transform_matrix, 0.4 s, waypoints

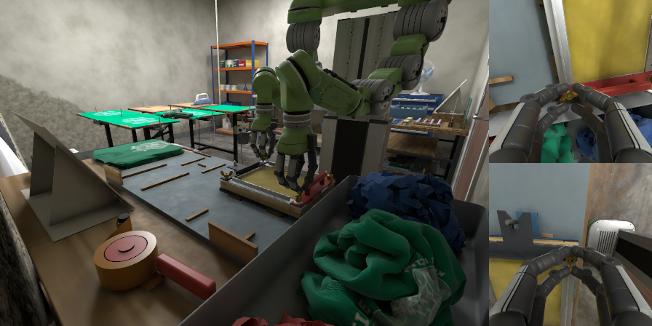R 399 -159 93, 0 0 -100, -100 -9 0, 0, tips 18 -6 146, 18 8 146, -18 7 146, -18 -7 146. L 589 81 110, -11 0 -99, -98 17 11, 3, tips 18 10 147, 18 -9 147, -18 -10 147, -18 9 147. Base. Camera 1073 334 356, -71 -62 -33, -65 76 -1
right matrix: 0.090 -0.996 0.003 0.399 -0.996 -0.090 0.000 -0.159 0.001 -0.003 -1.000 0.093; gripper: 0.000; thumb: 0.018 -0.006 0.146; index: 0.018 0.008 0.146; middle: -0.018 0.007 0.146; ring: -0.018 -0.007 0.146
left matrix: -0.168 -0.980 -0.107 0.589 -0.986 0.169 0.001 0.081 0.017 0.106 -0.994 0.110; gripper: 0.003; thumb: 0.018 0.010 0.147; index: 0.018 -0.009 0.147; middle: -0.018 -0.010 0.147; ring: -0.018 0.009 0.147
base: 0.000 0.000 0.000

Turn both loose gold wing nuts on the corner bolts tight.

right matrix: -0.289 -0.957 0.002 0.399 -0.957 0.289 -0.002 -0.158 0.001 -0.003 -1.000 0.087; thumb: 0.018 0.006 0.140; index: 0.018 -0.010 0.137; middle: -0.018 -0.013 0.136; ring: -0.018 0.012 0.136
left matrix: -0.342 -0.934 -0.104 0.590 -0.939 0.343 0.004 0.093 0.032 0.099 -0.995 0.094; gripper: 0.004; index: 0.018 -0.010 0.146; ring: -0.018 0.010 0.147
